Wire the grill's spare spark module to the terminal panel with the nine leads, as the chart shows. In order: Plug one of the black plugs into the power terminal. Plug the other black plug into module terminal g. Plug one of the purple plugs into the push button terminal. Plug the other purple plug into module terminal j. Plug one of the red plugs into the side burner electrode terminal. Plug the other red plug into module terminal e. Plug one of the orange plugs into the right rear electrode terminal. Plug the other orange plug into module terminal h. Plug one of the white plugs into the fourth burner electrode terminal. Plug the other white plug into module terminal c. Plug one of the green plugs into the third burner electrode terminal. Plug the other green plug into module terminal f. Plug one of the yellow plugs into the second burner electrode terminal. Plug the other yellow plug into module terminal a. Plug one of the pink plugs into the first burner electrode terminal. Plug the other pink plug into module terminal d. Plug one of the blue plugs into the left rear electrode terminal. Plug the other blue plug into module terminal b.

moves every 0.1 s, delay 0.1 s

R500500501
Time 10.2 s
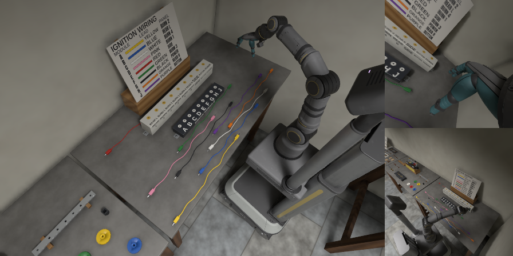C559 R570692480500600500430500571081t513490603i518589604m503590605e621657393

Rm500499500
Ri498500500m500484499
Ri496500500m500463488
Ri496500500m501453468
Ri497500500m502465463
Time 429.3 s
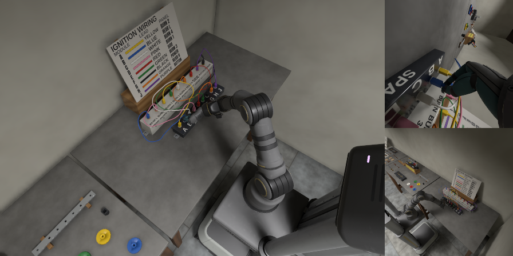C559 R495736410432554550440500420000t511533605i514543606m506538553e555649359

hold
hold
R500499500
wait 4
R502499500t503513495i503486494m500500501
R504497499t502502498i500499498m500499504
Rt501490500i499513500m500500505
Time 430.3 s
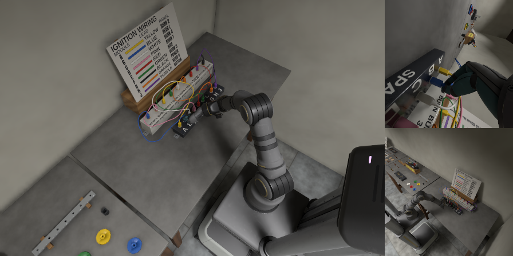C559 R495736410432554550440500420000t512533605i514543605m506538554e555650359

R504497499t501487500i499516500m500499507
Rt500486500i499517500m500499506
Rt500493500i499508500m500499503
Rm500500502
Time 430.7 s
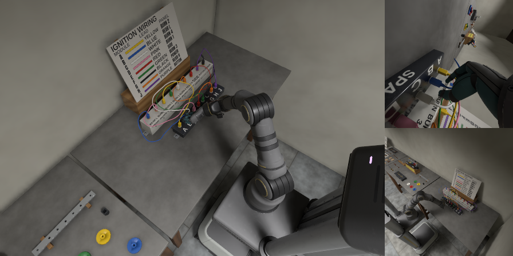C559 R496735410432554550440500420015t513520604i513559605m506536561e555649358

Ri500499500
R501499499
R502498498
R506494496
R511489492
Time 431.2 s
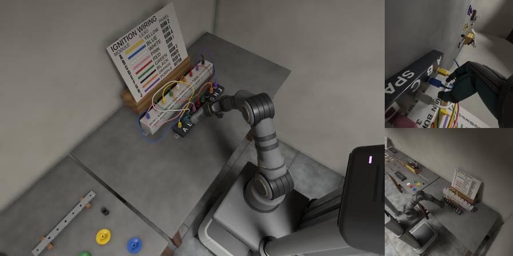C559 R496735409432554550440500420016t513519604i513559605m506536562e556648358

R518482487
R525476481
R529469479
R530461478
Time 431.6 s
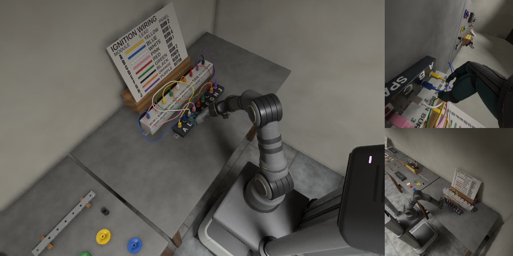C559 R503728404433554550440500420016t513519604i513559605m506536563e559643353

R526454481
R520449485
R518450487
R520454486
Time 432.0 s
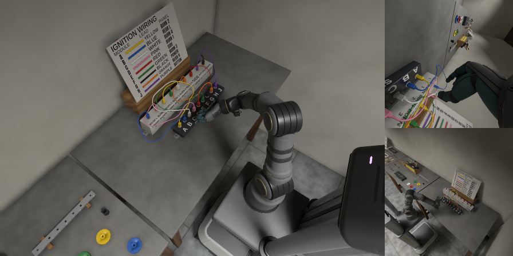C559 R512711398433554550440500420016t513519604i513559605m506536563e566633339

R524465483
R527477480
R525488481
R520495485
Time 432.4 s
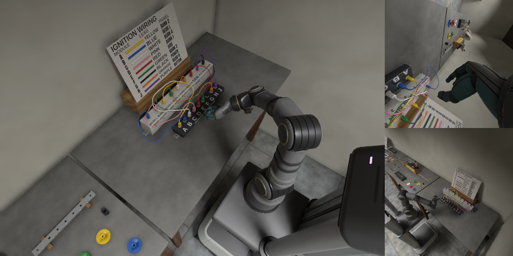C559 R522699391433554550440500420016t513519604i513559605m506536563e573629326

R512499491
hold
hold
R500500501
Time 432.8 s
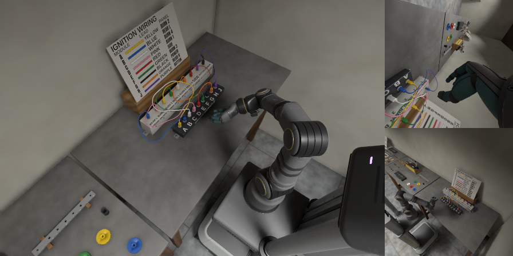C559 R526698388432554550440500420016t513519604i513559605m506536563e575628321

hold
hold
hold
hold
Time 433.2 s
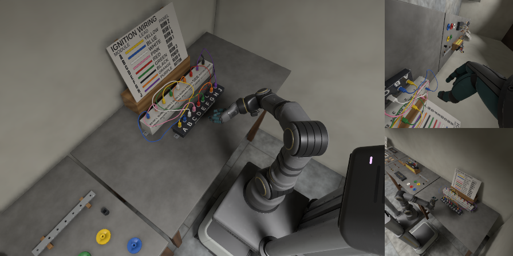C559 R526698388432554550440500420016t513519604i513559605m506536563e575628321

hold
hold
hold
hold
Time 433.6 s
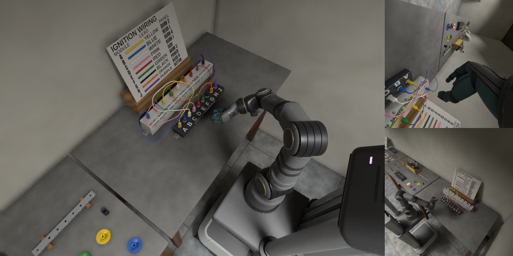C559 R526698388432554550440500420016t513519604i513559605m506536563e575628321

done
